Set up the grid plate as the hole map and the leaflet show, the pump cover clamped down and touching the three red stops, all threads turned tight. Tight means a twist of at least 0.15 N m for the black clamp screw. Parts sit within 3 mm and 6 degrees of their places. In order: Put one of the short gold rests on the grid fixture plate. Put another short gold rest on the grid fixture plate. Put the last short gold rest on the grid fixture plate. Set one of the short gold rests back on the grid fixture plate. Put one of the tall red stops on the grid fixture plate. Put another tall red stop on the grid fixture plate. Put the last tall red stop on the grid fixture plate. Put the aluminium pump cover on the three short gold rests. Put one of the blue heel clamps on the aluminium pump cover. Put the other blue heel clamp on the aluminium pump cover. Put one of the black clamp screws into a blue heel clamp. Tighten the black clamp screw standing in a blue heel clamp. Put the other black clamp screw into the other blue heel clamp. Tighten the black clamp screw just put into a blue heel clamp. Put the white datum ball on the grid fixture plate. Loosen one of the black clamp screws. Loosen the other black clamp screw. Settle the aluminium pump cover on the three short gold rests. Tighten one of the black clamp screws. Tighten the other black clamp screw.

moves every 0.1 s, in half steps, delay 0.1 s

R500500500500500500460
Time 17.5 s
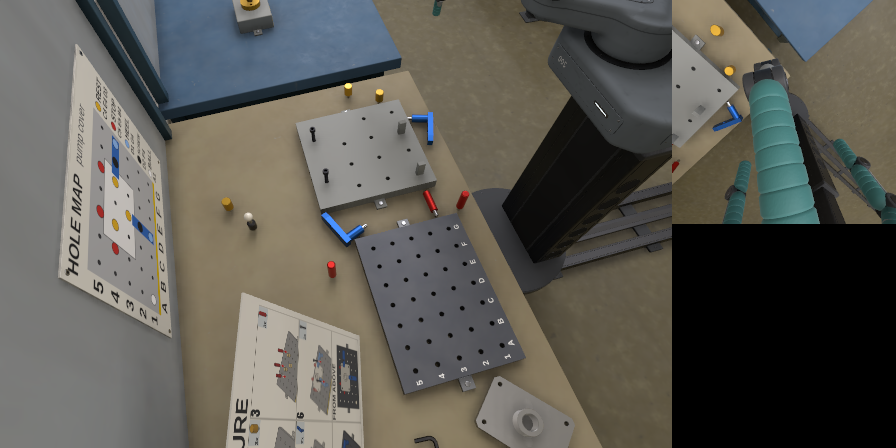C562 R538627456500600500474500596128e585527432

R489508496500500500460
R469522489500500500460
R443534479500500500460
R419540472500500500460
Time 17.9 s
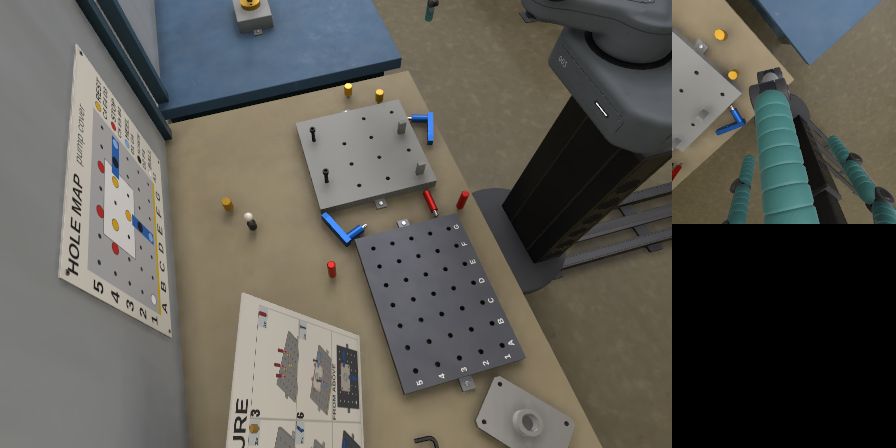C562 R534630454501600500474500596110e582528432

R407542466501500502460
R403542464500500503460
R406550465500500503460
R410560469500500503463
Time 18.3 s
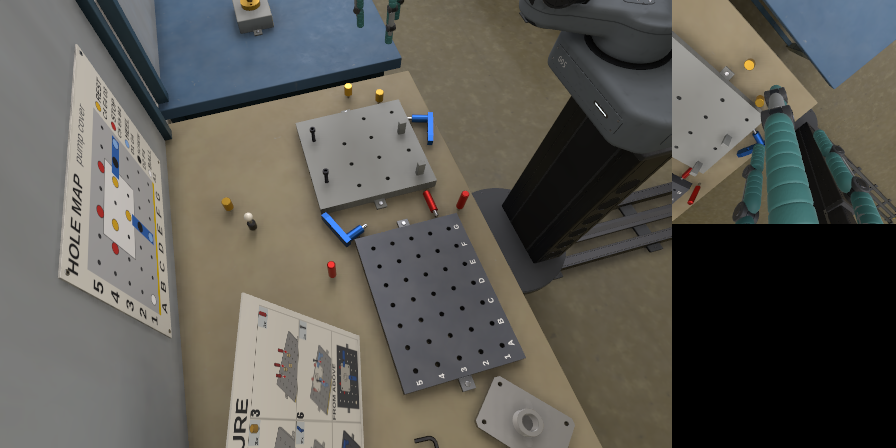C562 R515640447501600500474501597074e563533433

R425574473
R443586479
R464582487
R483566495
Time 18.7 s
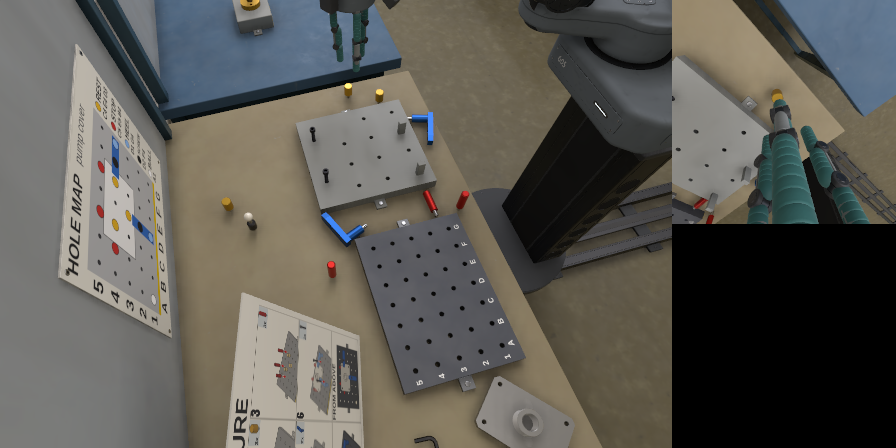C562 R500657441502600500474501597042e545543432

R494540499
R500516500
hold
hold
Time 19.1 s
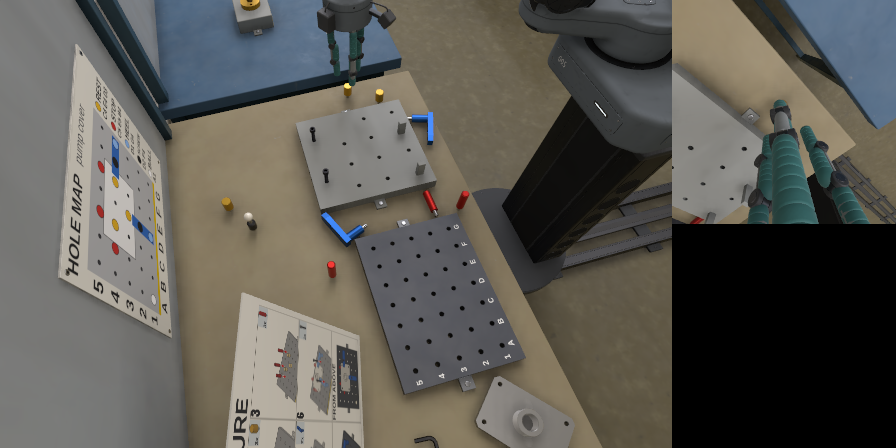C562 R499664441500600500474500597042e539548432

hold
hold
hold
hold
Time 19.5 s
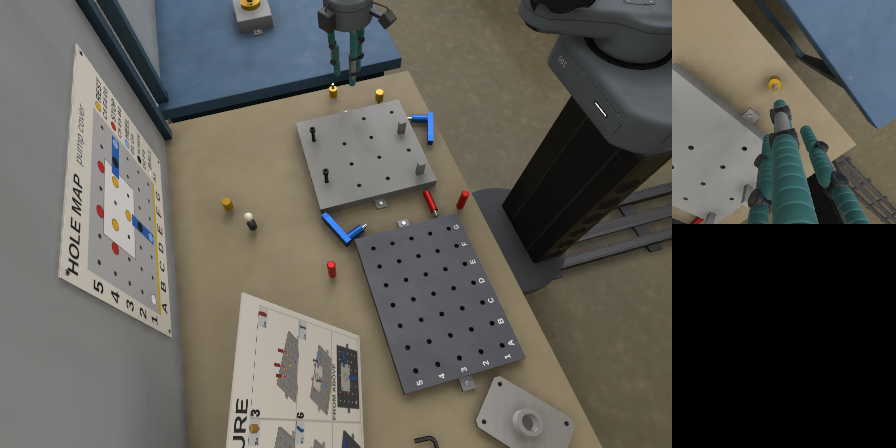C562 R499664441500600500474500597042e540548432

hold
R488502514490500510496
R477504529479500522500
R474508538476500524500
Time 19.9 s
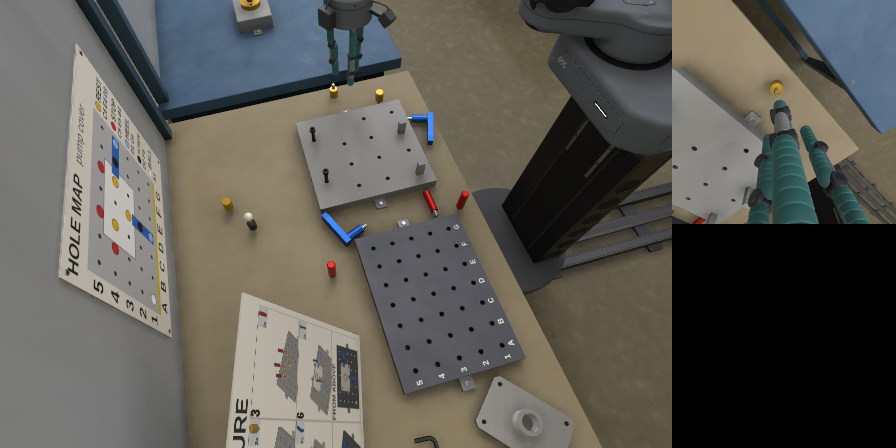C562 R497664442495600495474504596039e540548434

R478512533480500520500
R485508517488500514500
R492502503
hold
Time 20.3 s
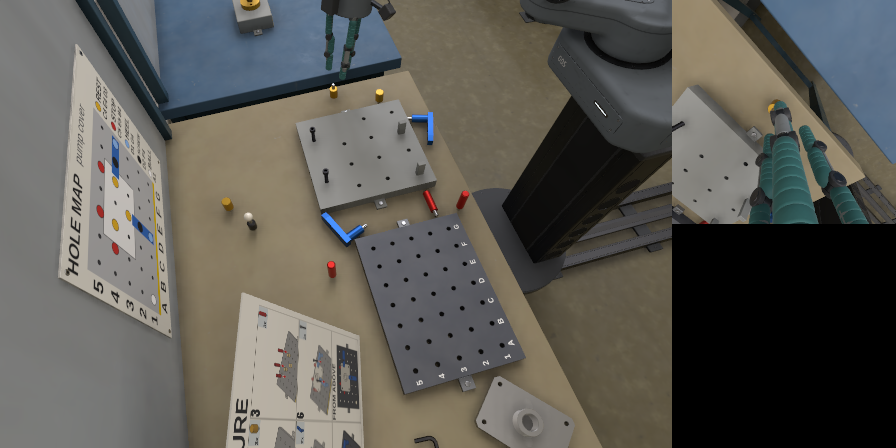C562 R493666448483597483473512596038e542550446

hold
hold
hold
R499520496
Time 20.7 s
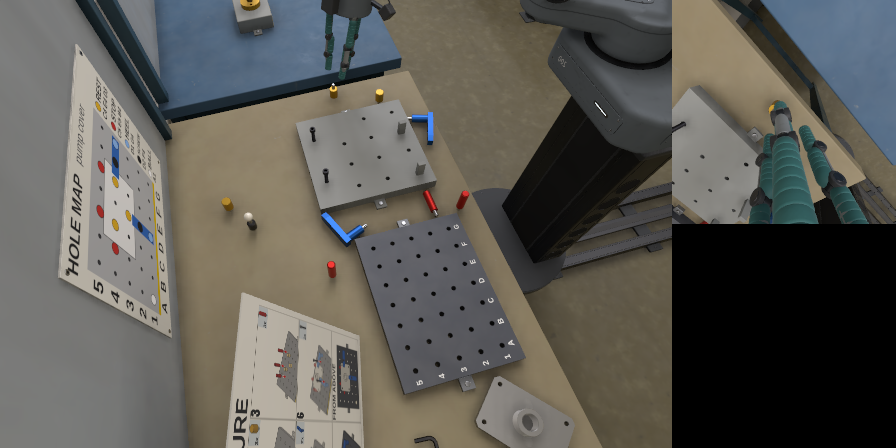C562 R493666448483597483473512596038e542550446

R495540491
R493548491
R491546492
R495536494500500500500
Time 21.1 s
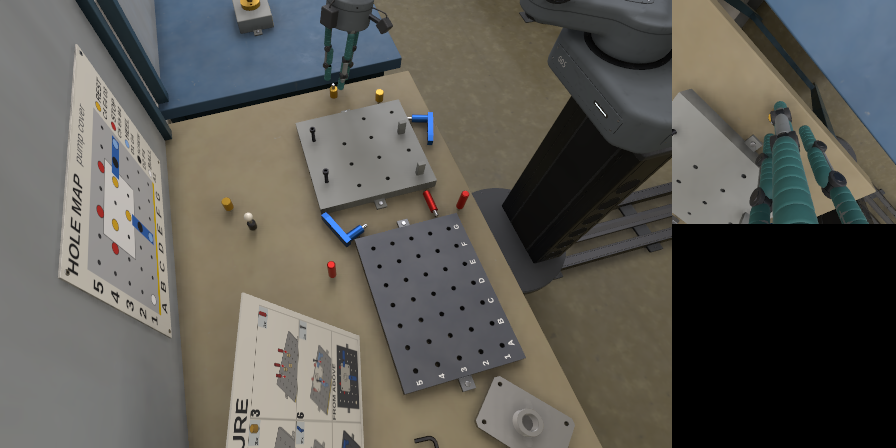C562 R492674446483597483473512595038e539554447

R496524495
R498510497
hold
R500500500
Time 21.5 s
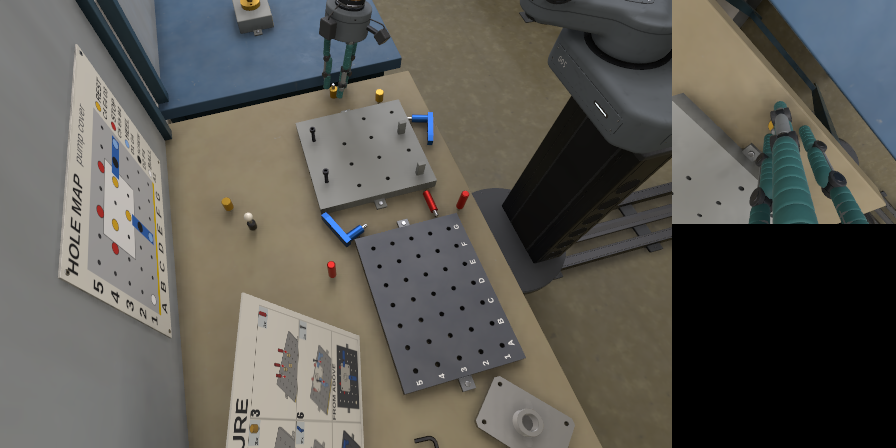C562 R491678445483597483473512595038e535558447

hold
R500500500500500500462
hold
hold
hold
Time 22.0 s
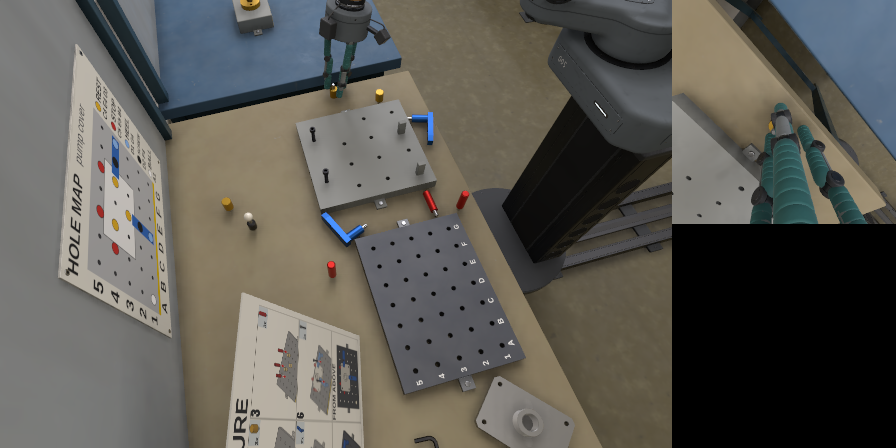C562 R491678445483597483473512595030e535558447

hold
hold
hold
hold
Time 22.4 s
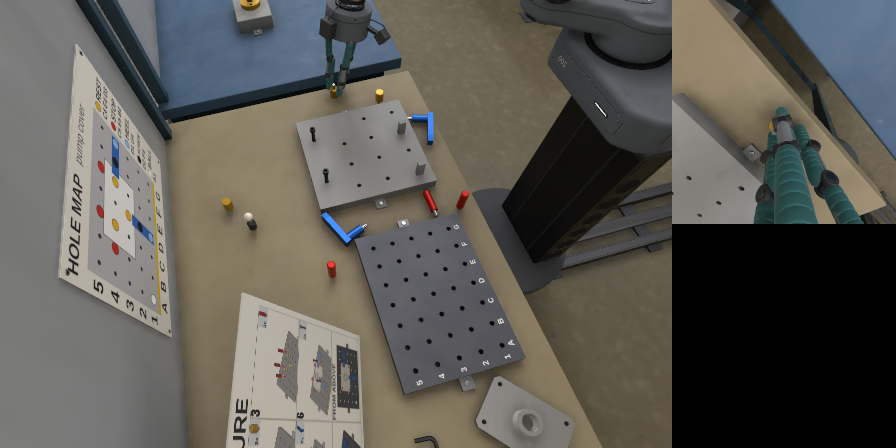C562 R491678445483597483473512595023e535558447

hold
hold
R500480500497504500500
R503458495494510499500
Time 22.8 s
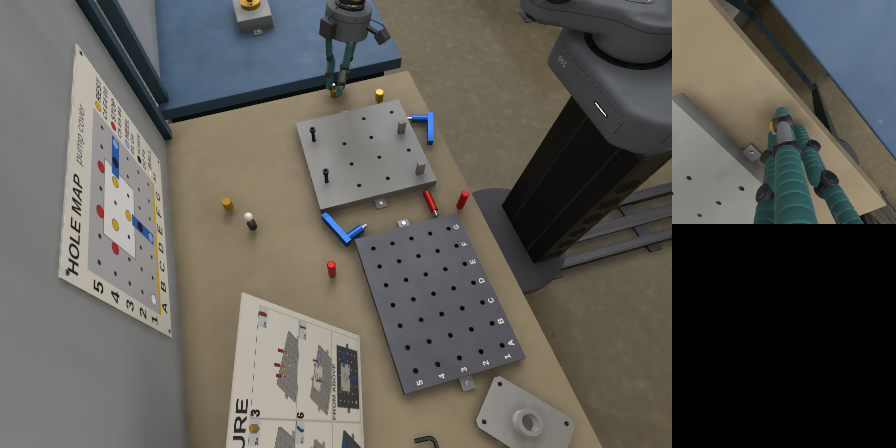C562 R491678445483597483473512595023e535558447

R516444472486526498500
R528440445475544497500
R539448421466558496500
R545460406459562494500
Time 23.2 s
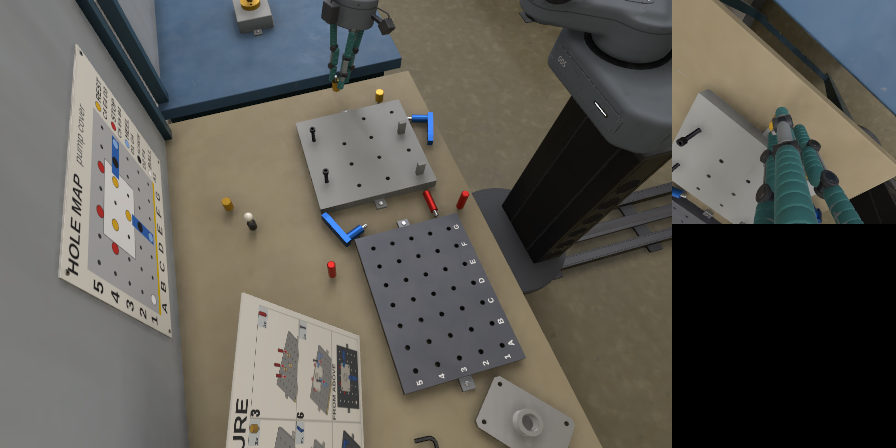C562 R494667439480595477492522597023e542549445

R549470400456564489500
R550476399452566484500
R551484396447566481500
R548488403448560480500
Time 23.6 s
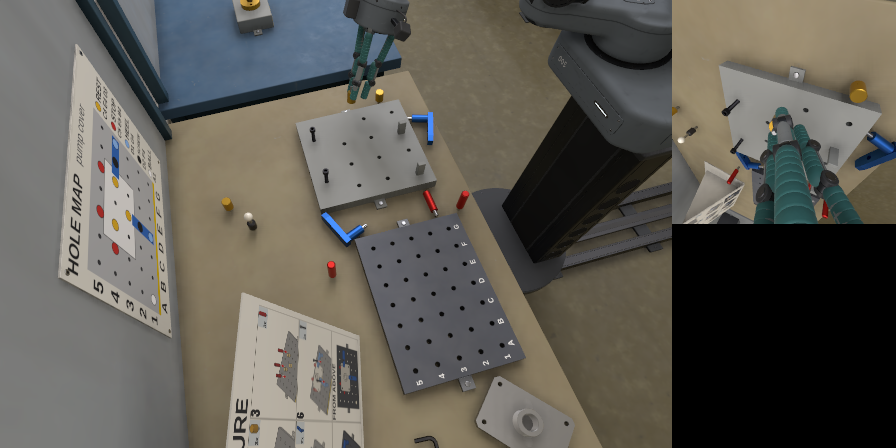C562 R505660419471587461539548578023e549542439

R534492433462542484500
R517496464479522489500
R510500477485514491500e495508494
R513500477487512493500e502510486
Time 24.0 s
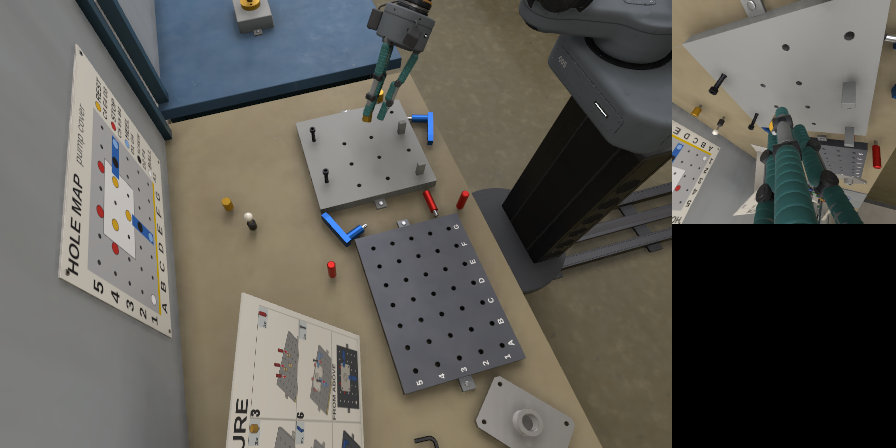C562 R512658404465578448566560546023e548542438

R513498474488512494500e504508486
R513498477489512493500e504506492
R512500480489512493500e504508492
R511500481488512494500e507512492
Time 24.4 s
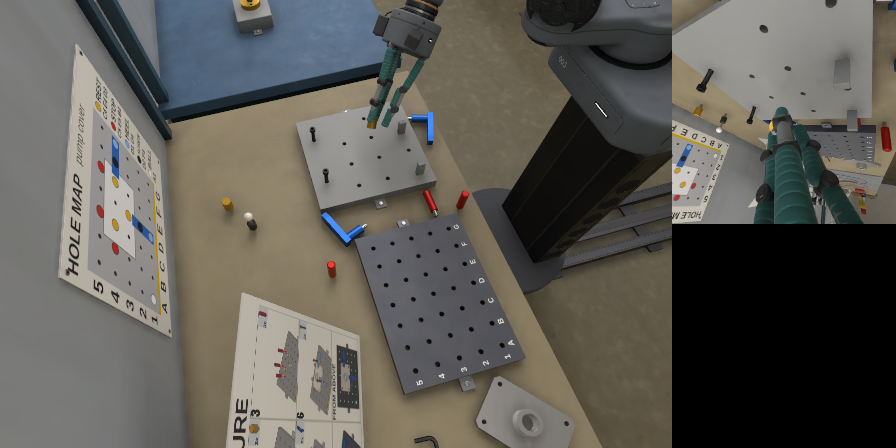C562 R514658399464575445573560533023e549544436

R511498479488512494500e508510494
R519498462480520488500e510518490
R533498436461534477500e516530485
R545498411448546467500e523546487
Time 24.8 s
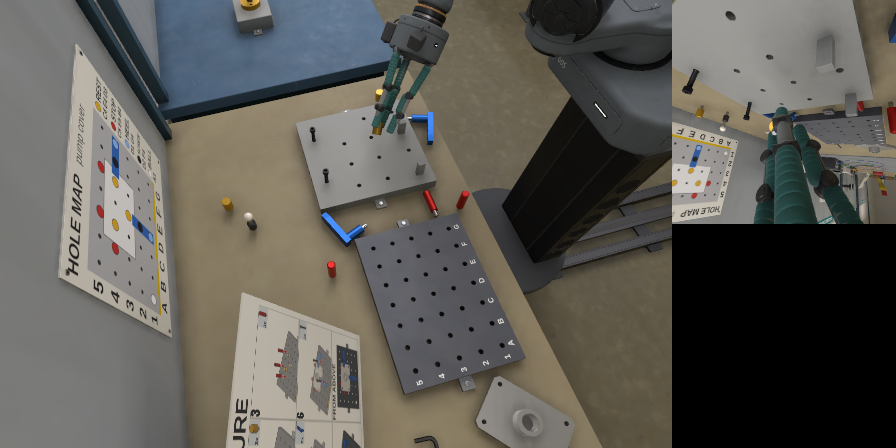C562 R517657393462571441579558518023e551546434

R552500401443548461500e526558487
R552502401439544459500
R552504401438540457500
R550508402440536456500
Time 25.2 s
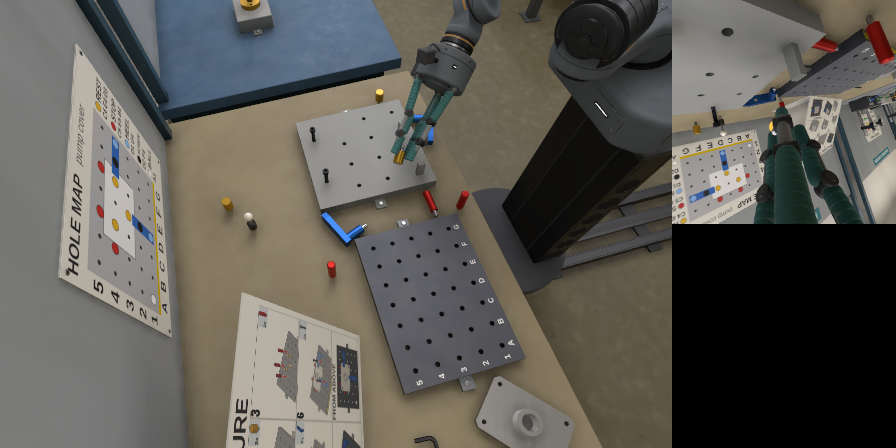C562 R528657372456554428590531469023e554559432

R553514399441530455500e521592468
R552520401444526455500e520600454
R549528408448522457500e510608451
R540534425456516463500
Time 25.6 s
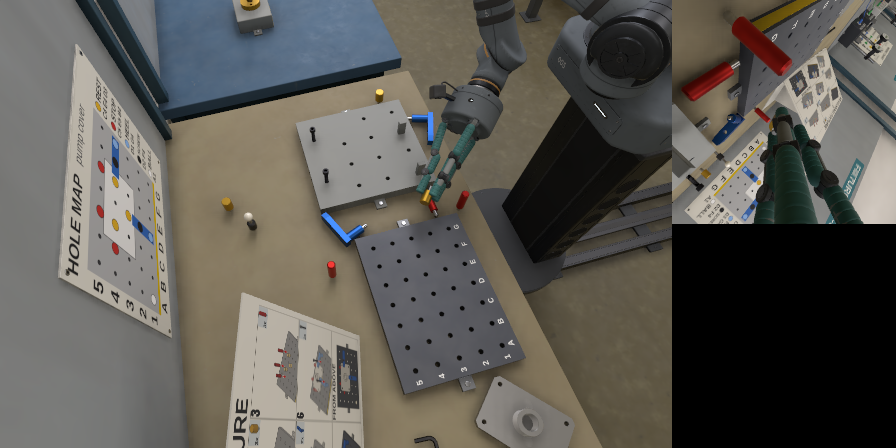C562 R539660351452535419581481444023e557580428

R529538449470508475500e498592468
R515534473484504487500
R507518489
hold
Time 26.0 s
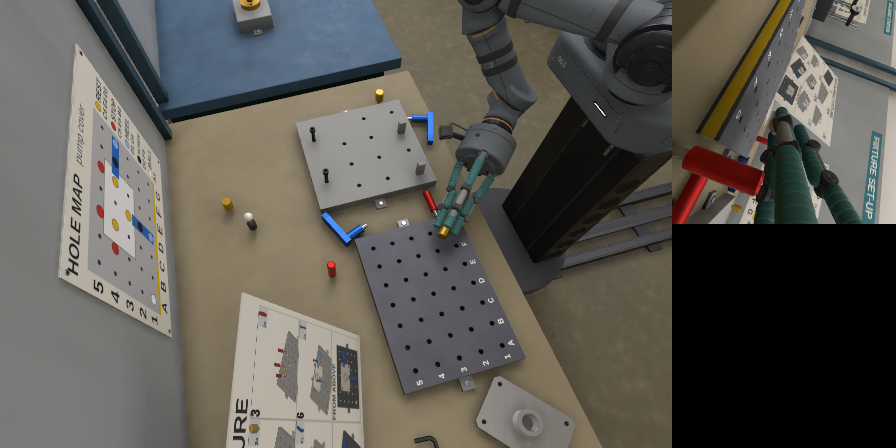C562 R545667339451524416570452446023e557600421

hold
hold
R499514498
R500530500
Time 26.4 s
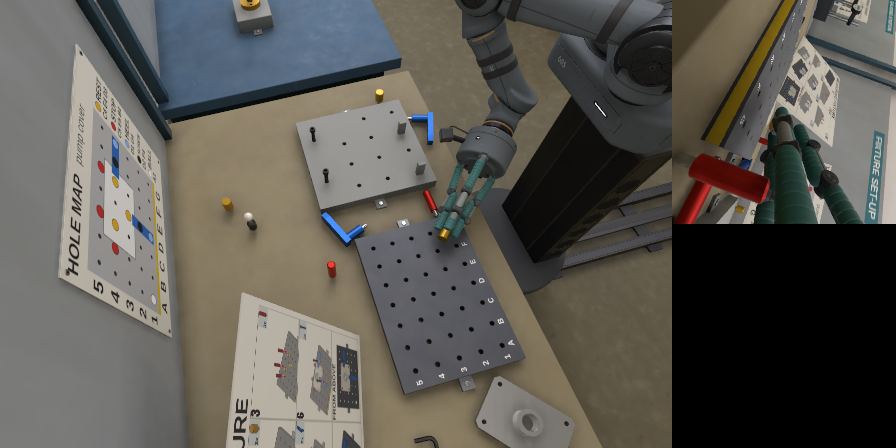C562 R545668339451524416569452446023e557600421

R500530500
R498520501
R500510500
hold
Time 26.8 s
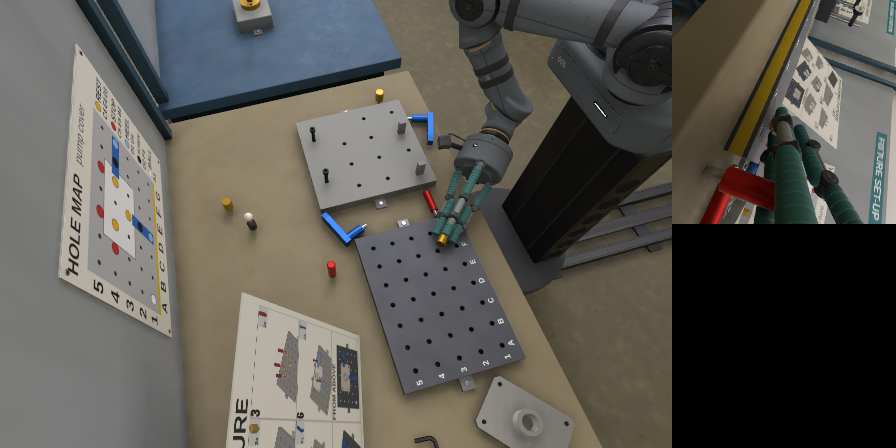C562 R545674339451524416569452446023e557606421

hold
R500500500500500500510
hold
hold
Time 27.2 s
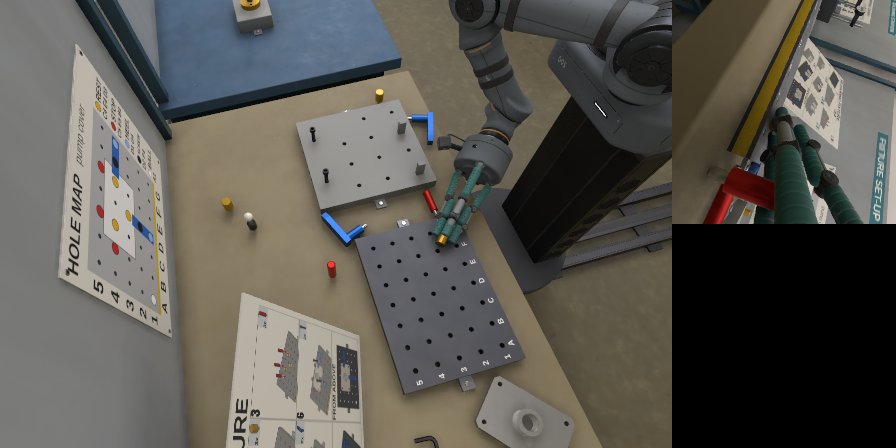C562 R545674339451524416569452446024e557606421

hold
hold
hold
R500482500
R500464500
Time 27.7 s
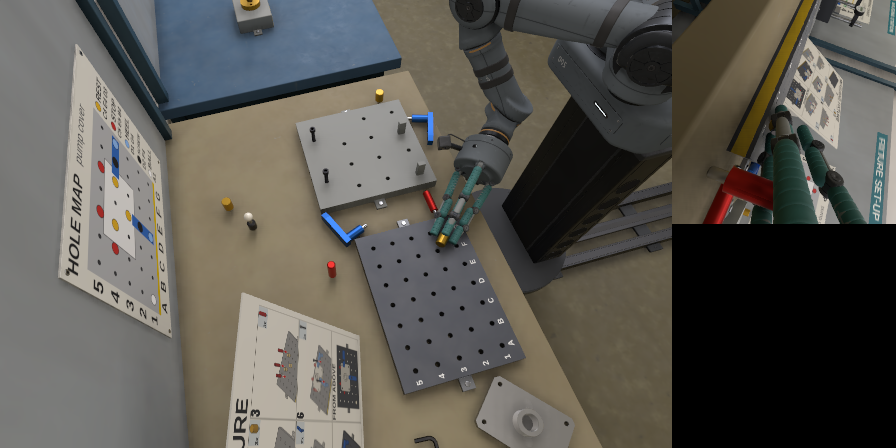C562 R545674339451524416569452446032e557606421

R500456500
R500460500505498503500
R500474500526492513500e518410452
R500488500547484524500e540378412
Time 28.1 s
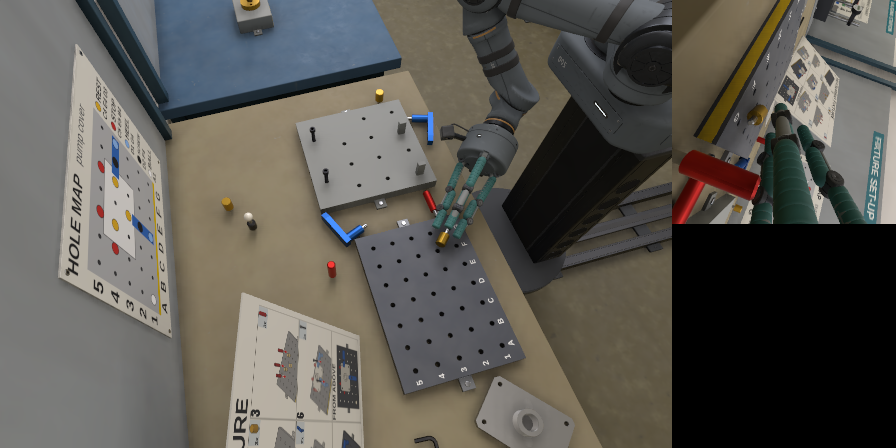C562 R545666339451525416570454445033e557597420

R502492496558478528500e553368392
R498494494559476527500e560380389
R493496498559472527500e566392397
R495498497558468525500e564408406
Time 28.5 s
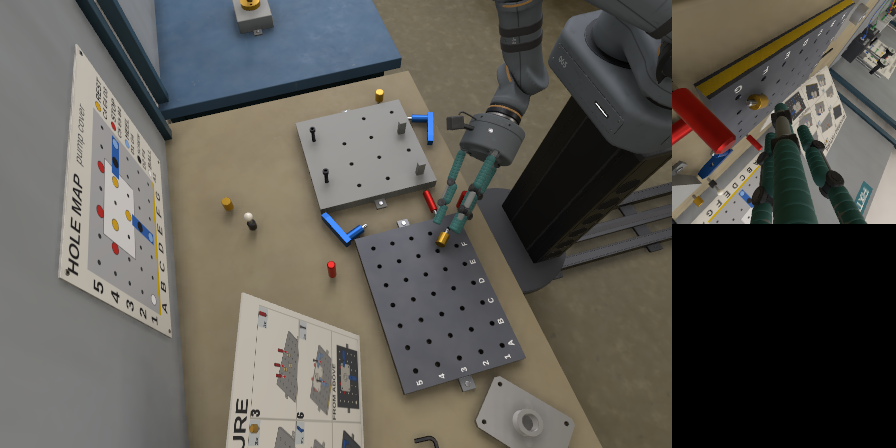C562 R545664338457548424584490446033e567570400

R496496495556464522500
R496498495556462519500
R496500495554458516500
R498500494552456515500
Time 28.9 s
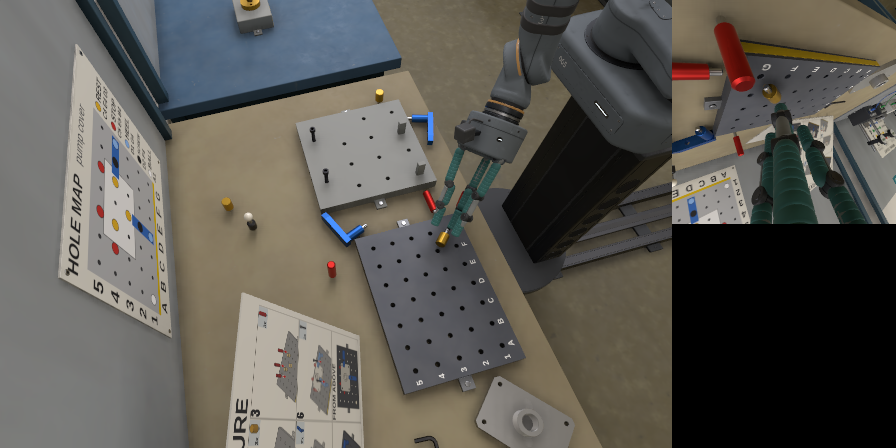C562 R544663338465570438593524473033e578553383

R499500496551452510500
R499500496549452507500
R495500497545450505500
R495500497541450503500e487476457
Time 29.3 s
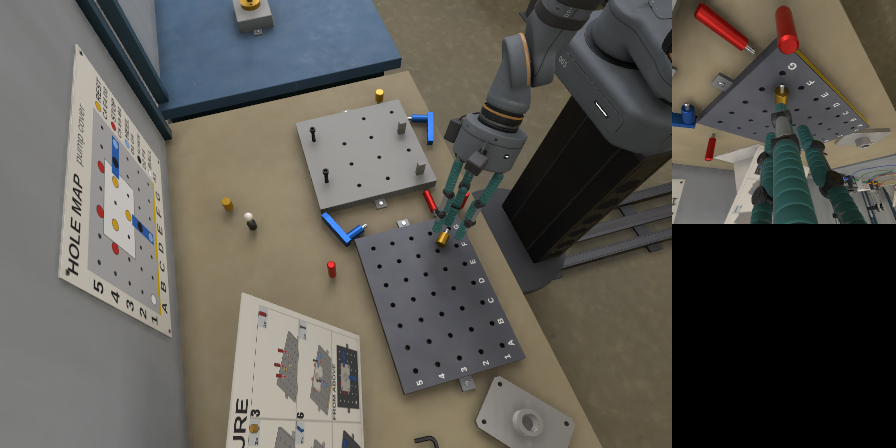C562 R545663337477588458592533518033e583544370

R495500497534456501500
R498500494526466497500e472484474
R499500496522470495500
R499500496520468497500
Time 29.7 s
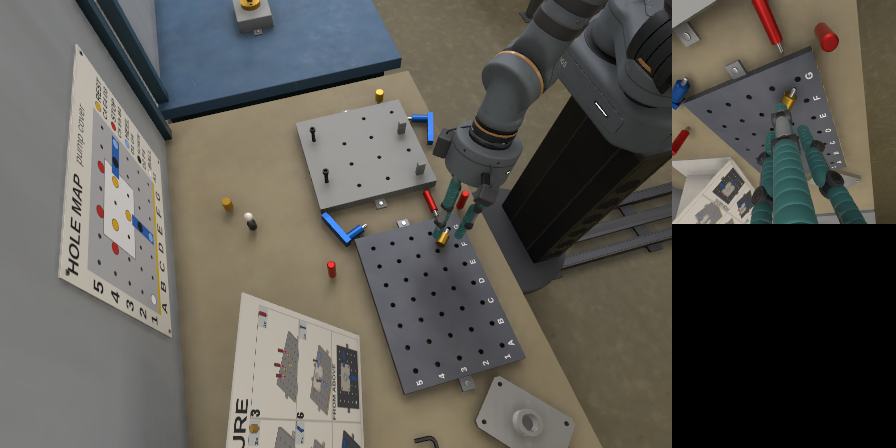C562 R544663336486596476580525555033e578539362

R501500494519466495500
R502500493519466492500
R502500496521468491500
R496502495519470492500
